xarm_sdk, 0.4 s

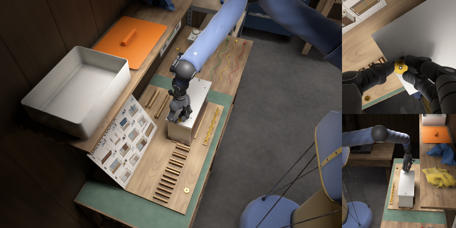R 798 -166 234, 0 0 -100, -69 -73 0, 14, tips 0 -19 176, 15 18 177, -15 17 177. Base. Camera 660 635 1332, 14 -59 -79, -98 -21 -1
arm.set_servo_cartesian([798.4, -165.9, 233.7, -179.7, -0.1, -43.2])
arm.set_gripper_position(79)
arm.move_thumb(0.0, -19.2, 175.7)
arm.move_index(15.2, 17.6, 177.4)
arm.move_middle(-15.2, 17.3, 177.2)
base.move(0.0, 0.0, 0.0)

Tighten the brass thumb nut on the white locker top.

arm.set_servo_cartesian([799.4, -168.4, 234.1, -179.8, 0.1, -90.5])
arm.set_gripper_position(1)
arm.move_thumb(0.0, -3.3, 169.7)
arm.move_index(15.2, 6.3, 173.0)
arm.move_middle(-15.2, 6.1, 172.9)
